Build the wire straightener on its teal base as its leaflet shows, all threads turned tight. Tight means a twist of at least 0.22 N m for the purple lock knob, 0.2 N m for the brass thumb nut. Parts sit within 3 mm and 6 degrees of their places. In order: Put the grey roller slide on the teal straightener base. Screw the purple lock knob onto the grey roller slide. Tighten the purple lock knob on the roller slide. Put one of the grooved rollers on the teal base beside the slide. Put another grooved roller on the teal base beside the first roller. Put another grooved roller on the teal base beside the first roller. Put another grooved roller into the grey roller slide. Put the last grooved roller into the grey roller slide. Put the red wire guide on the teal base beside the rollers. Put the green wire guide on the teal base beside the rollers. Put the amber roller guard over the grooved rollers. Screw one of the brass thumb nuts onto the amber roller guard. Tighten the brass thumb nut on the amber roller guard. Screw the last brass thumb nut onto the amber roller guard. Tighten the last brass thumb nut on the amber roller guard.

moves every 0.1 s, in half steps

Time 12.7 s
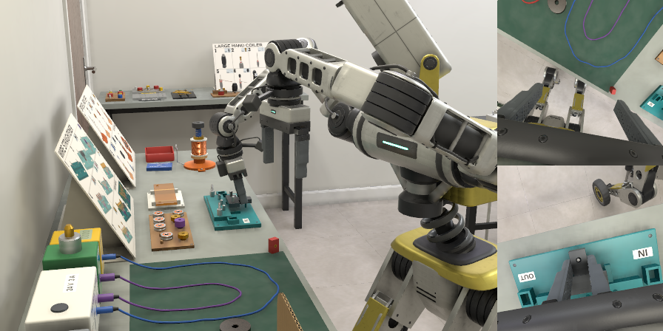C516 R495643651522597504517500401024e537548675 L516589544500600500453500588110e554545484

R500508500
R500510500
R500510500
R499508498
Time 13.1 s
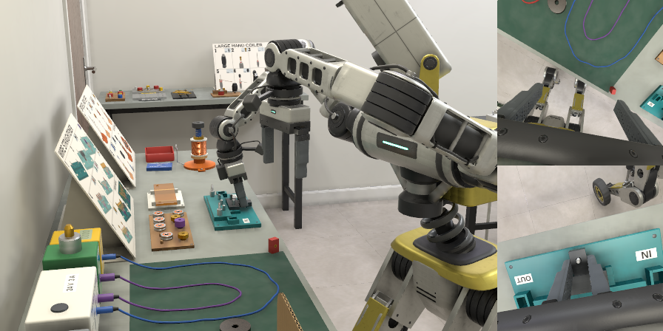C516 R495645651522597504517500401024e536549675 L516589544500600500453500588110e554545484

R499508498
R500508500
hold
R500502500
hold
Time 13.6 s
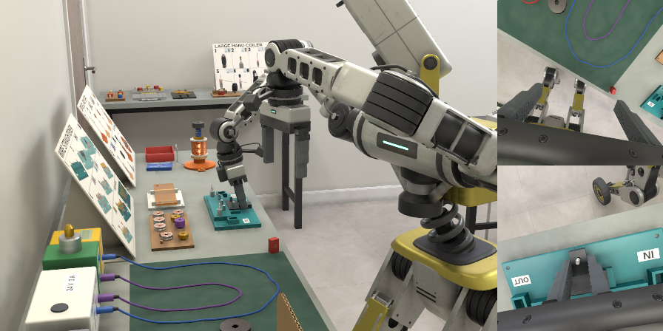C516 R495646651522598504517500401024e535550675 L516589544500600500453500588110e554545484

hold
R500498500
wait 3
R500500500500500500510
R500500500500500500508
hold
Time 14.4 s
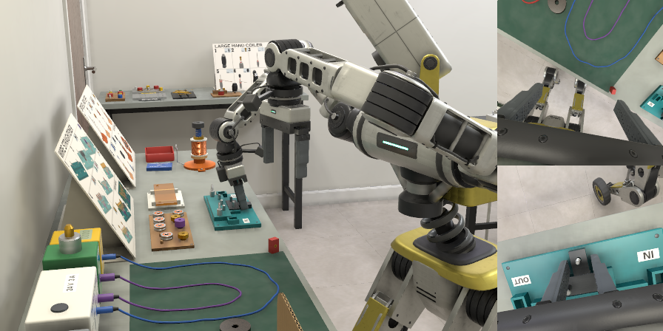C516 R495646651522597504517500401033e535550675 L516589544500600500453500588110e554545484

hold
R500494500
R500476500
R498454497498498501500
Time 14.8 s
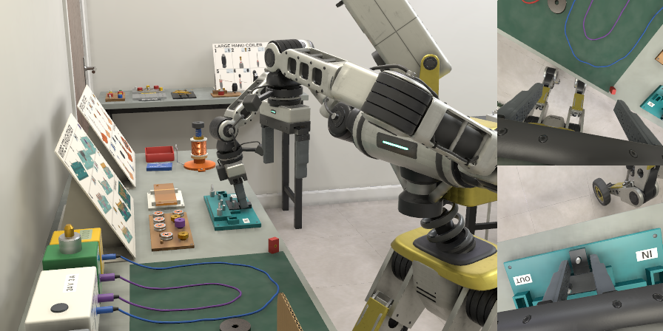C516 R495644651522597504517500401032e536549675 L516589544500600500453500588110e554545484

R490434490498494501500
R477434482498482501505
R460456470495458504500
R446480458492438506500
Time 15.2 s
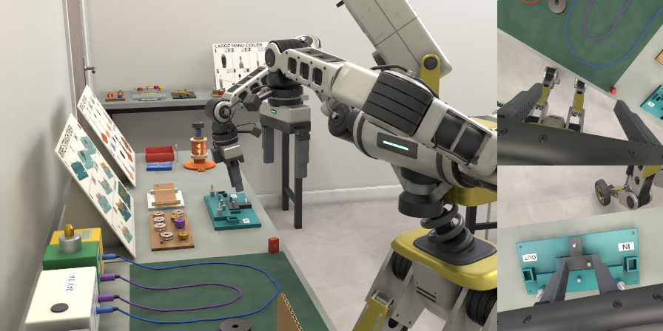C516 R490632647519598505532499405037e538547675 L516589544500600500453500588110e554545484

R436496450490430507500
R431500447490430507500
R431502444492430509500
R435502446492432509500
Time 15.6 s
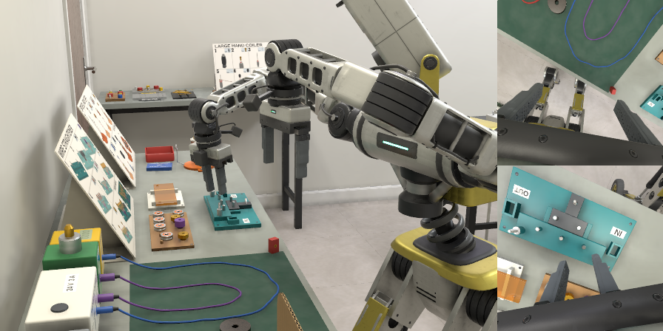C516 R476631636511599506575496434037e526562676 L516589544500600500453500588110e554545484

R444502454493440508500
R450502462492446506500e457658479
R454504464492444506500e459612465
R452502458493436508500e464562465
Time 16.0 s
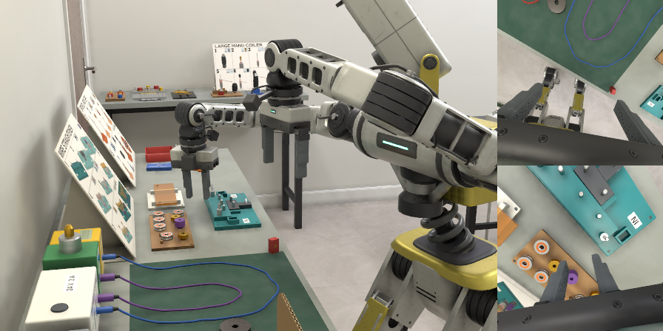C516 R465632627504600503596497472037e517590672 L516589544500600500453500588110e554545484

R452510458495444506500e465546463
R452516458496462505500e463534460
R465526469498480504500e474520472
R482536486
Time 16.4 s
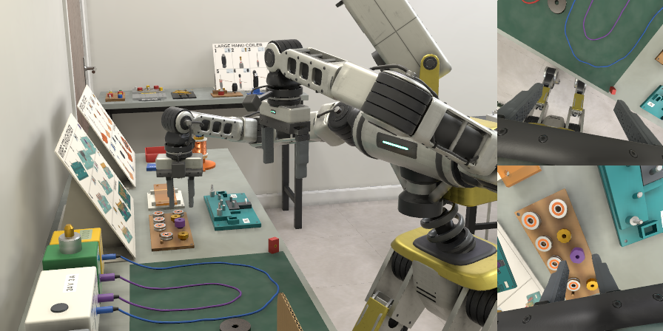C516 R456635619500600501600500502037e510598664 L516589544500600500452500588110e554545484

R496530498
R500514500
hold
hold
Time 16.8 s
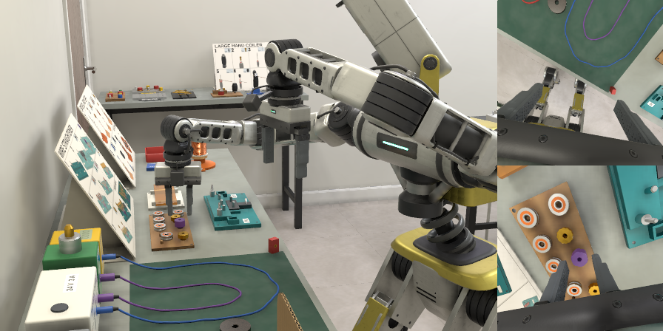C516 R456639618500600500600500503037e510599664 L516589544500600500453500588110e554545484

R500510500500492500500
R499522498500486500500
R499530498500488500500
R499532498
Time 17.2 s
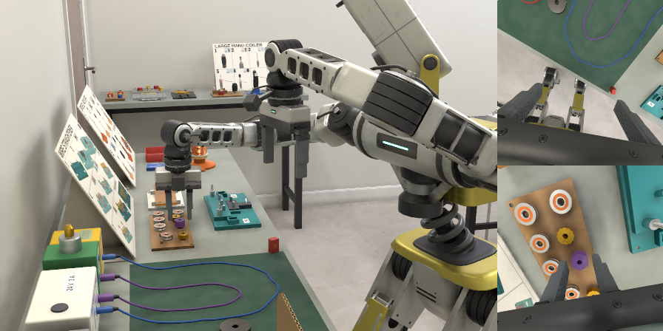C516 R455643618500600500600500510037e510599664 L516589544500600500453500588110e554545484

R500520500
R500508500500502500463
hold
R500500500
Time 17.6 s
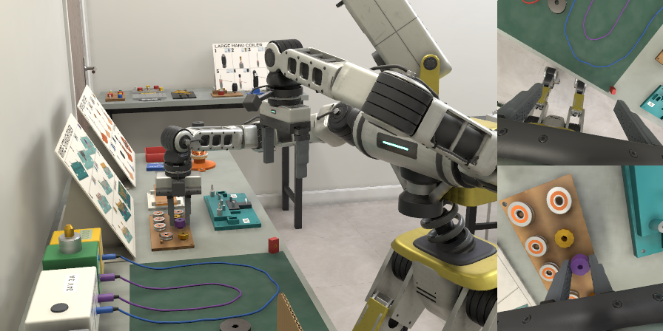C516 R455646618500600500600500509027e511600664 L516589544500600500453500588110e554545484

hold
R500496500
R500480500
R501460502
R508436507
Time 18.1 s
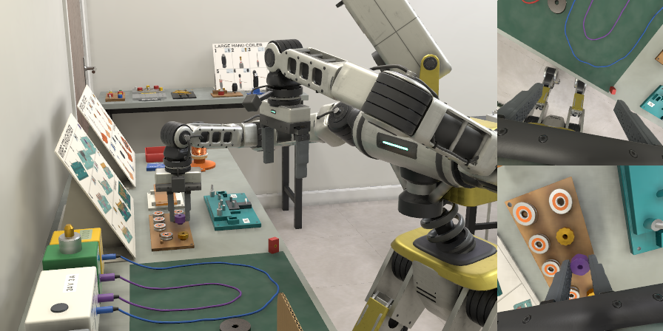C516 R455642618500600500600500509027e510599664 L516589544500600500453500588110e554545484

R518426514500494500500
R535440527499472498500
R548466539499450498500
R560486548500440500500
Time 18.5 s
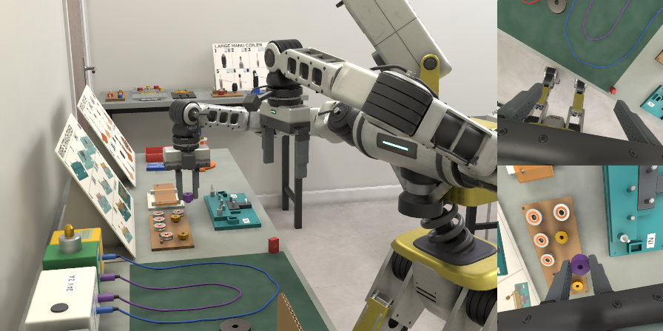C516 R462630624500600500596500528027e515589671 L516589544500600500453500588110e554545484

R564494550502438499500
R571498552500436497500e582352527
R576500559499434498500e589376514
R575500561499434498500
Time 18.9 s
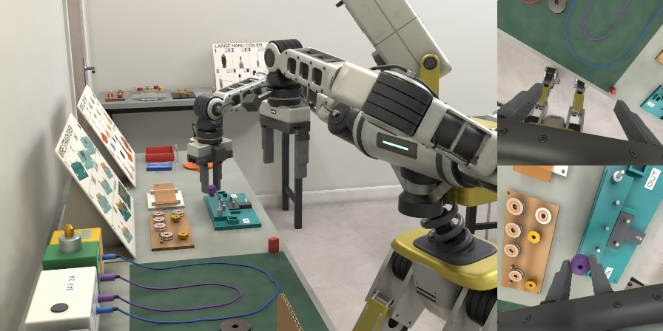C516 R477629635500600500572500569027e533559678 L516589544500600500453500588110e554545484

R572500557499432498500
R561502549500432500500
R554504542502434499500
R548508539502450499500
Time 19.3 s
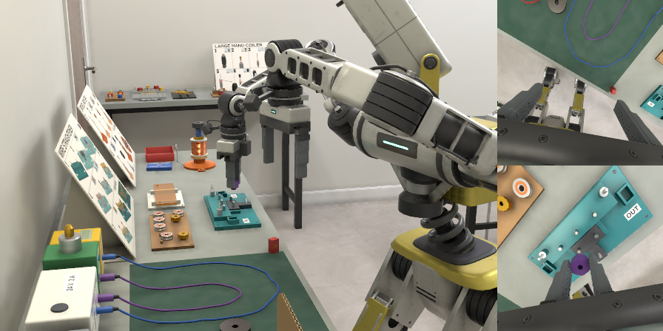C516 R490629646499600500531500595027e550549679 L516589544500600500453500588110e554545484

R543514535502472499500
R531522525500488500500
R515532514
R506526505
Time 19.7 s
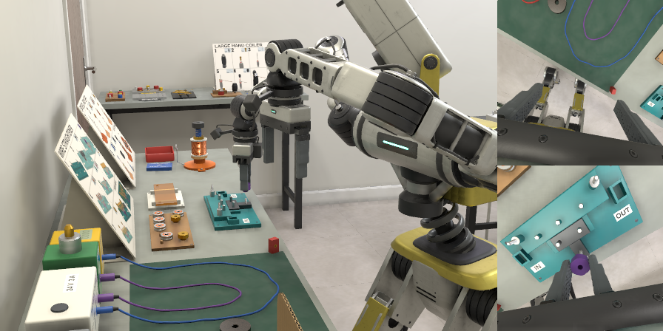C516 R497634652499600500518500598027e556547679 L516589544500600500453500588110e554545484

R503512500
hold
hold
hold
R497502500
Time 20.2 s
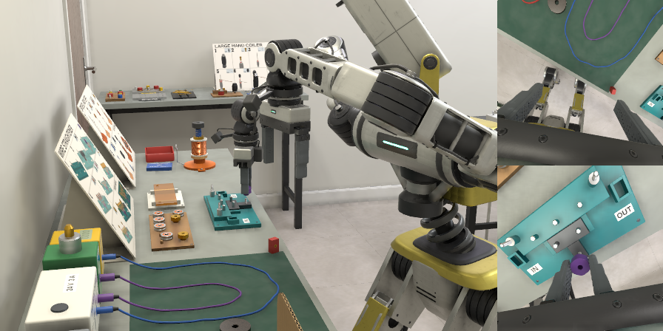C516 R497636652500600500518500598027e556547679 L516589544500600500453500588110e554545484

R497506500
R497510500
R500510500
R500510500
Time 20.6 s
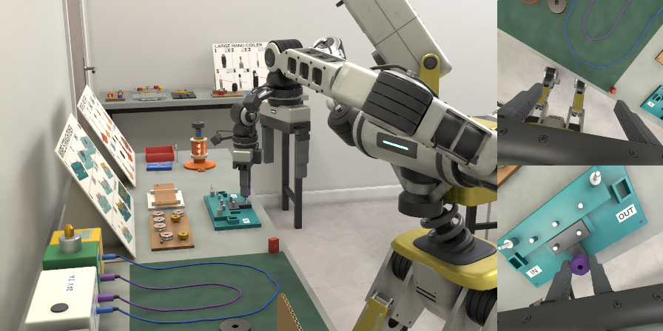C516 R496637652500600500518500598027e554548679 L516589544500600500453500588110e554545484

R500510500
R500510500
R500510500
R500510500
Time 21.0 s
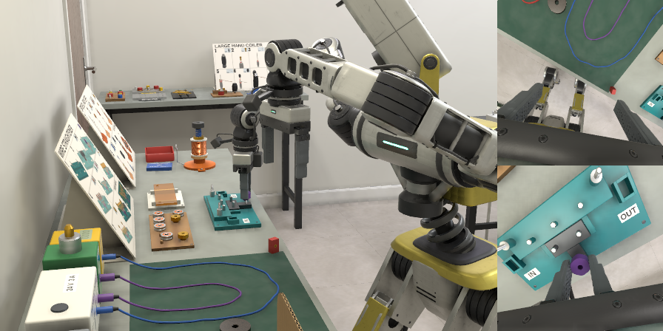C516 R497640652500600500518500598027e553549679 L516589544500600500453500588110e554545484

R500510500
R500508500
hold
hold
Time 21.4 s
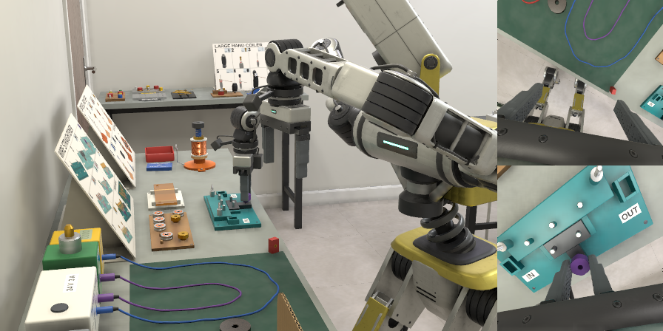C516 R497641652500600500518500598027e553549679 L516589544500600500453500588110e554545484

R500504500500546500500
R500504500500594500500
R500504500500614500500
R500504500500616500500
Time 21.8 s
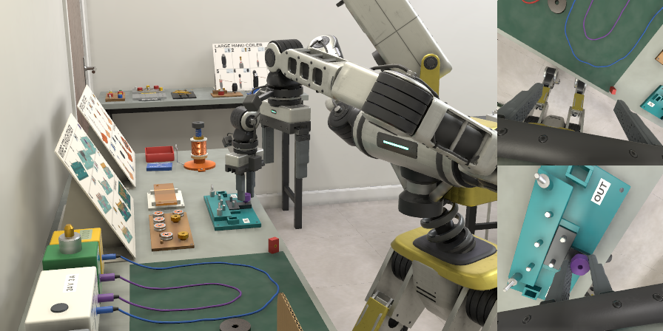C516 R497641652500600500573500568027e552547678 L516589544500600500453500588110e554545484

R500504500500616500500
R500504500500616500500e494494495
R500504500500616500500
R500504500500614500500
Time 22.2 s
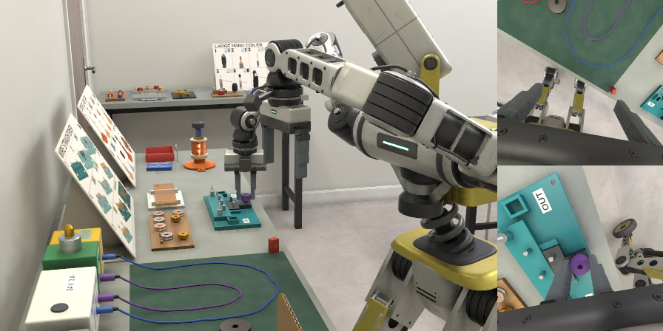C516 R497641652500600500600500491027e551545677 L516589544500600500453500588110e554545484

R500504500500614500500
R500504500498616501500
R500504500498616501500
R500504500500616500500
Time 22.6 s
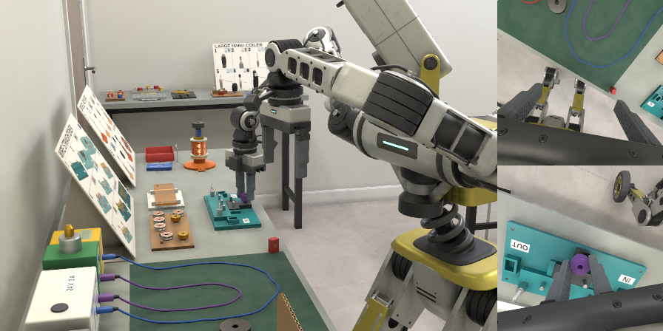C516 R497641652500600500560500420027e549541674 L516589544500600500453500588110e554545484

R500504500500616500500
R500504500500616500500
R500504500500616500500
R500504500500616500500e487482485
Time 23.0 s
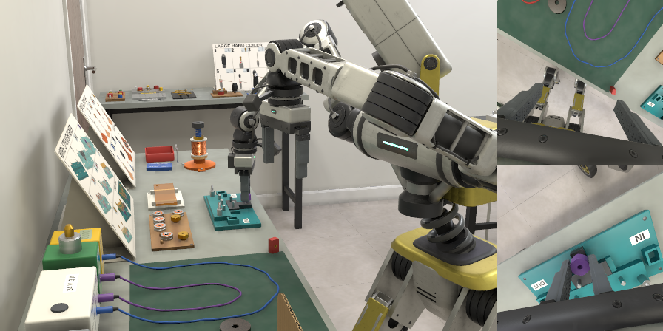C516 R497641652500600500480500402027e546537671 L516589544500600500453500588110e554545484

R500504500500616500500
R500504500500616500500
R500504500500616500500
R500504500500616500500
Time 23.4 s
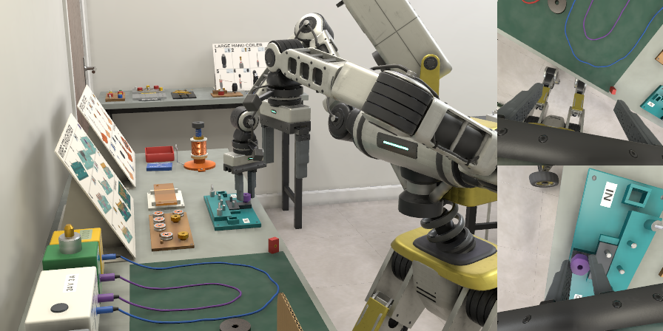C516 R497641652500600500414500450027e543532666 L516589544500600500453500588110e554545484

R499504498500616500500
R499504498500614500500
R499504498500614500500
R499504498500608500500
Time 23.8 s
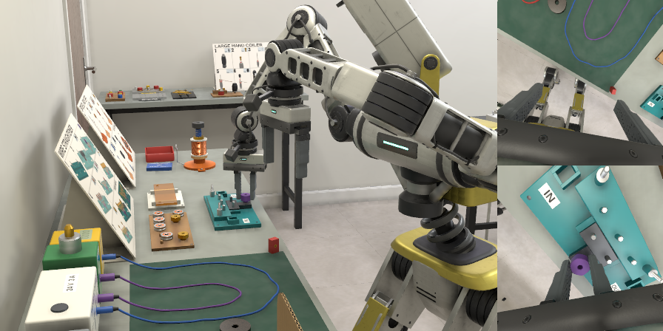C516 R497641652500600500405500530027e537527659 L516589544500600500453500588110e554545484

R499504498500570500500e482488479
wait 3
R500500500
hold
hold
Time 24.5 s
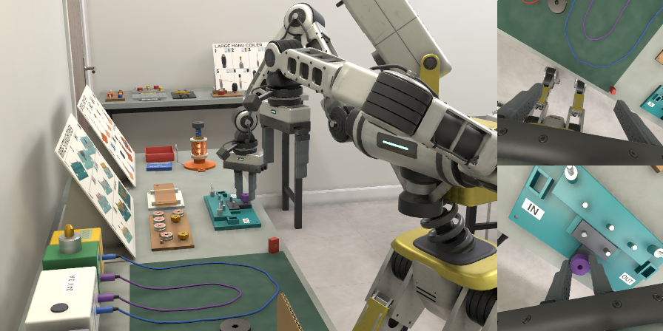C516 R497641652500600500413500549027e536525656 L516589544500600500453500588110e554545484

hold
R500500500500500500510
R500500500500500500508
R500500500500498500500
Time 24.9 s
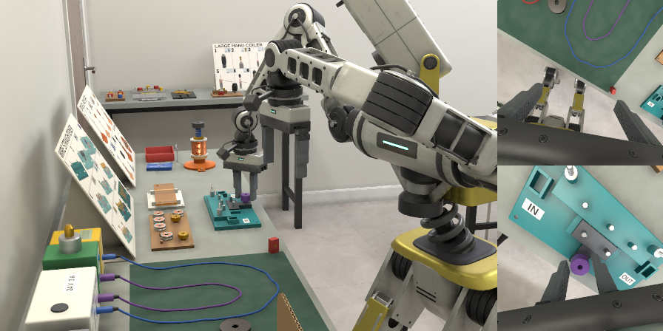C516 R497641652500600500413500549035e536525656 L516589544500600500453500588110e554545484

R499502498500462500500
R499504498500416500500
R498502501500388500500
R500500500500382500500
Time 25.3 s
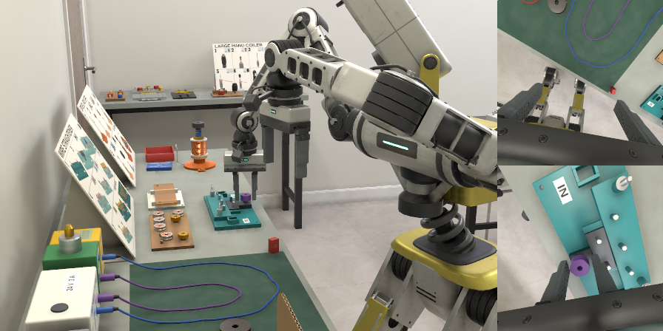C516 R496641652500600500401500489035e539528661 L516589544500600500453500588110e554545484

R500500500500382500500
R500502500500382500500
R500500500500382500500
R500500500500382500500
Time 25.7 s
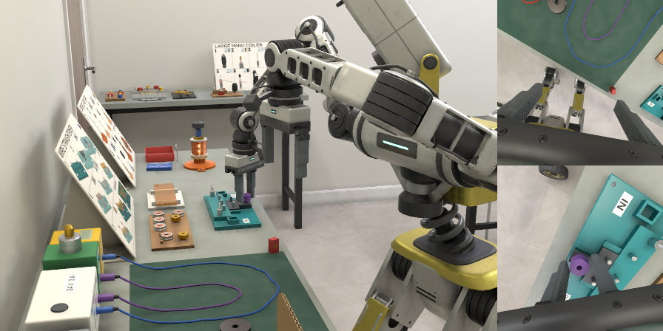C516 R496641652500600500445500417035e544534668 L516589544500600500453500588110e554545484

R500500500500382500500
R500500500500382500500
R500500500500382500500
R500500500500382500500
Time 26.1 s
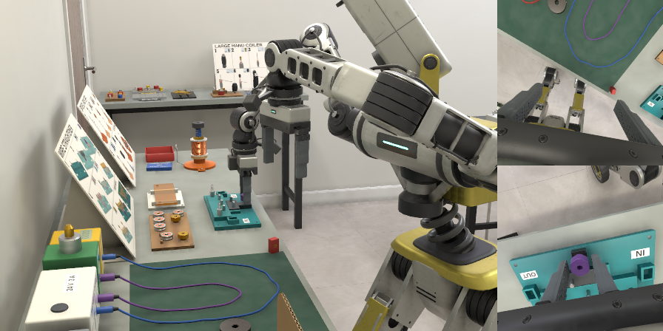C516 R496641652500600500528500404035e547539672 L516589544500600500453500588110e554545484

R500500500500382500500
R500500500500382500500
R500502500500382500500
R500500500500382500500
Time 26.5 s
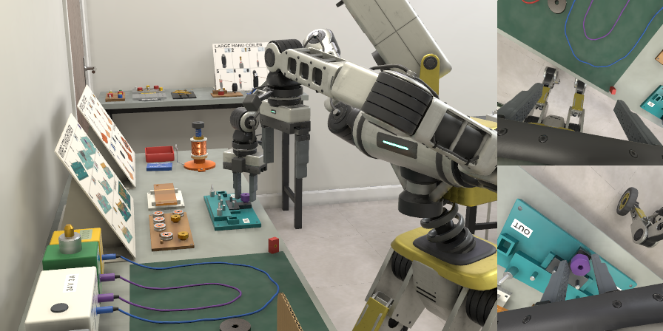C516 R496641652500600500592500460035e549543675 L516589544500600500453500588110e554545484

R500500500500382500500
R500500500500380500500
R500500500500380500500
R500500500502382499500
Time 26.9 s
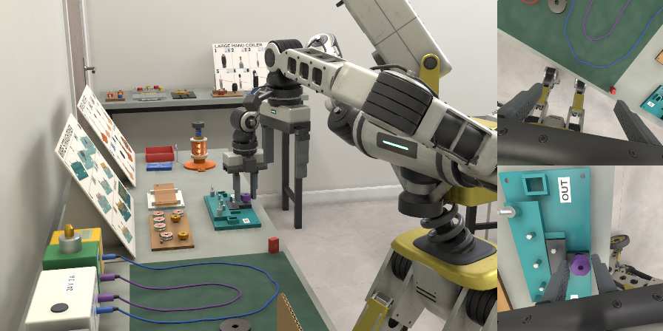C516 R496641652500600500590500545035e551546677 L516589544500600500453500588110e554545484

R500500500502382499500
R500500500500382500500e507518510
R500500500500382500500
R500500500500384500500
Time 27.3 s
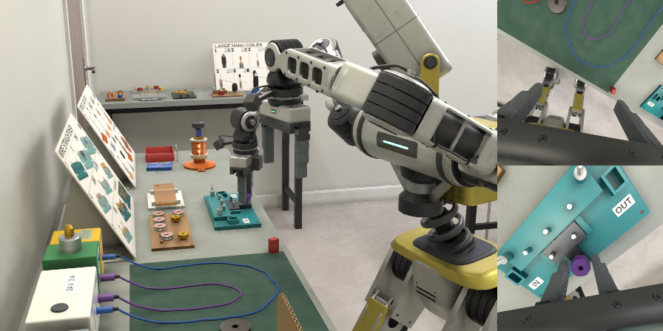C516 R496641652500600500534500594035e552549679 L516589544500600500453500588110e554545484

R500502500500420500500
R500500500500466500465
hold
hold
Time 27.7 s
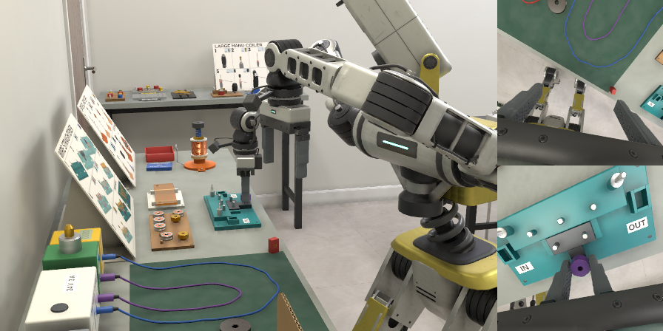C516 R496641652500600500499500600027e553550679 L516589544500600500453500588110e554545484

hold
R500500500500504500500
R500500500500540500500
R500500500500586500500
R500500500500612500500
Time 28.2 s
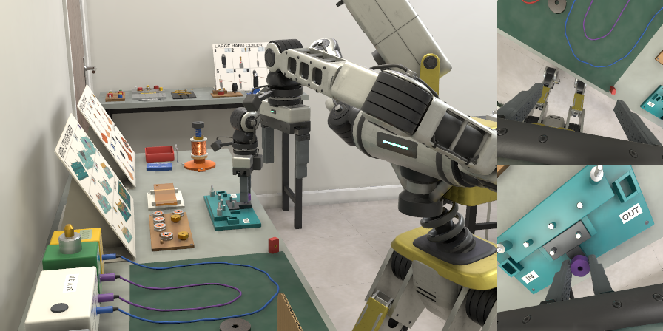C516 R496641652500600500529500596027e552549679 L516589544500600500453500588110e554545484

R500500500500618500500e496492495
R499500498500618500500
R499500498500618500500
R499500498500620500500
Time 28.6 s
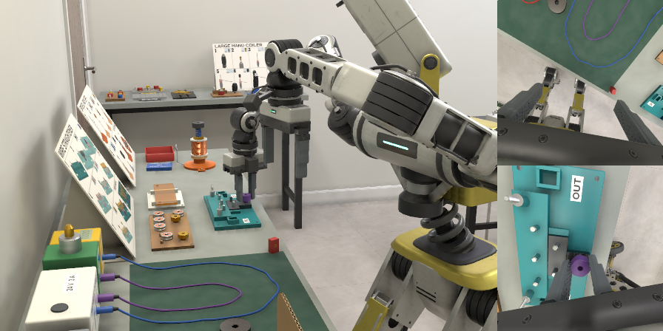C516 R497641652500600500592500540027e551546678 L516589544500600500453500588110e554545484

R499500498500620500500
R499500498500618500500
R499500498500618500500
R499500498500618500500e494488492
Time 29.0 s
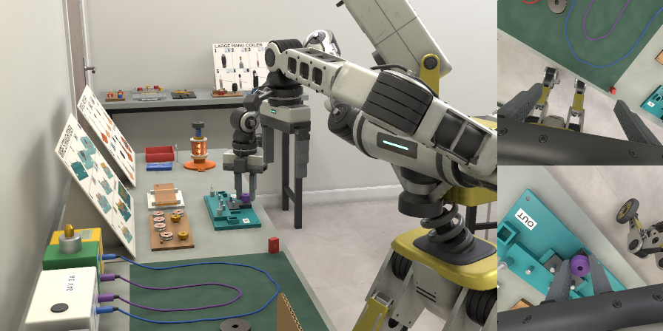C516 R497641652500600500590500456027e549543675 L516589544500600500453500588110e554545484

R499500498500620500500
R499500498500620500500
R499500498501618502500
R497500500501618502500
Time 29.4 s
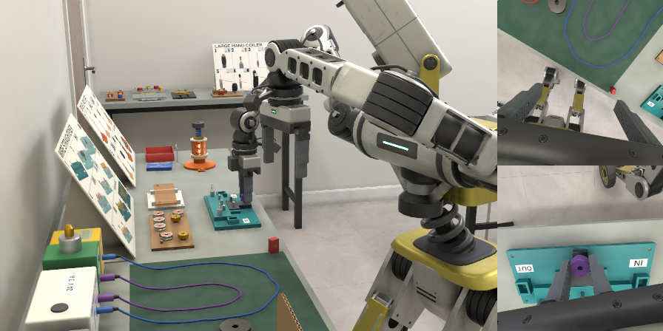C516 R497642652500600500523500403027e547539673 L516589544500600500453500588110e554545484

R497500500500618500500
R497500500501620502500
R497500500501620502500e487480482
R497500500500618500500
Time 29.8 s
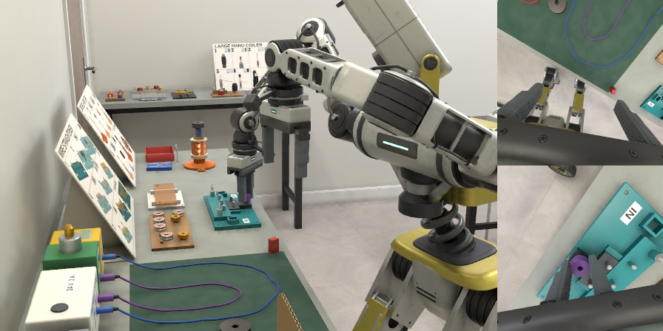C516 R497642652501600500449500414027e544535669 L516589544500600500453500588110e554545484

R497500500500618500500
R497500500501618502500
R497500500501618502500
R497500500500618500500
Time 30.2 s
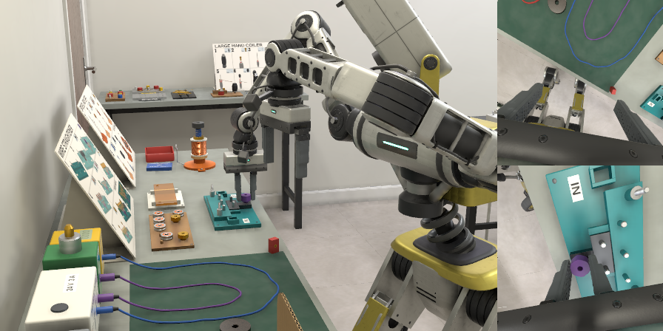C516 R497642652500600500401500483027e540530663 L516589544500600500453500588110e554545484

R497500500500616500500
R498500501501580502500
R498500501501534502500
hold
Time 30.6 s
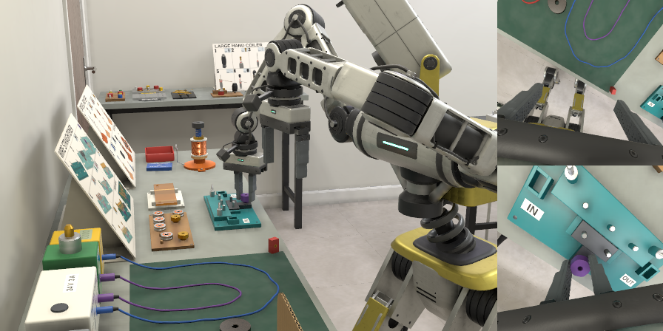C516 R497642652500600500413500549027e536526657 L516589544500600500453500588110e554545484

hold
R497500500500500500510
R497500500500500500508
hold
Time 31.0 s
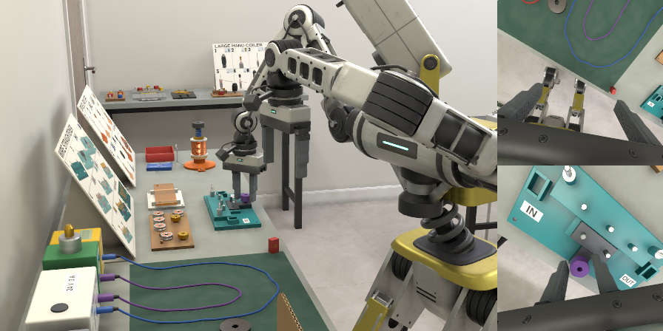C516 R496642652500600499413500550036e535526657 L516589544500600500453500588110e554545484

R503500500
R503500500500496500500
R501500502500460500500
R500500500500414500500
